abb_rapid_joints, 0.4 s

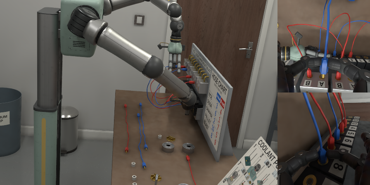R joints 66 16 -108 57 -4 27 59, 645 94 84, 17 86 -48, -1 49 87, 12, tips 0 -18 130, 23 78 145, 0 11 129, -23 84 143. L joints 111 27 -112 100 -71 16 71, 542 118 284, 2 -5 -100, 3 100 -5, 7, tips 0 15 127, 23 -88 141, 0 -10 130, -23 -87 141. Torso joints 885. Base. Camera 234 -1781 818, 7 94 -34, 100 -4 9
T_ROB_R: MoveAbsJ [65.8,16.2,-108.2,57.2,-3.7,27.1,58.6], vmax, fine, tool0;
T_ROB_R: g_MoveTo 11.7;
T_ROB_R: Set_thumb [0.0,-18.3,129.5];
T_ROB_R: Set_index [23.0,78.2,144.6];
T_ROB_R: Set_middle [0.0,11.1,129.5];
T_ROB_R: Set_ring [-23.0,83.8,143.3];
T_ROB_L: MoveAbsJ [111.2,27.2,-112.0,100.2,-71.4,15.8,70.7], vmax, fine, tool0;
T_ROB_L: g_MoveTo 6.9;
T_ROB_L: Set_thumb [0.0,14.8,127.0];
T_ROB_L: Set_index [23.0,-87.7,140.8];
T_ROB_L: Set_middle [0.0,-9.8,129.7];
T_ROB_L: Set_ring [-23.0,-86.6,141.5];
Set_torso [884.6];
Set_base [0.0,0.0,0.0];

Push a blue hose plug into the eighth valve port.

T_ROB_R: MoveAbsJ [68.6,23.9,-111.2,69.5,-2.1,21.3,61.3], vmax, fine, tool0;
T_ROB_R: g_MoveTo 25.1;
T_ROB_R: Set_thumb [0.0,-24.1,128.8];
T_ROB_R: Set_index [23.0,93.6,136.4];
T_ROB_R: Set_middle [0.0,20.2,130.1];
T_ROB_R: Set_ring [-23.0,94.3,136.4];
T_ROB_L: MoveAbsJ [111.3,27.2,-112.0,100.3,-71.4,15.8,70.7], vmax, fine, tool0;
T_ROB_L: g_MoveTo 0.0;
T_ROB_L: Set_thumb [0.0,0.5,119.7];
T_ROB_L: Set_index [23.0,-87.5,140.9];
T_ROB_L: Set_middle [0.0,15.9,109.7];
Set_base [-0.3,0.0,0.0];
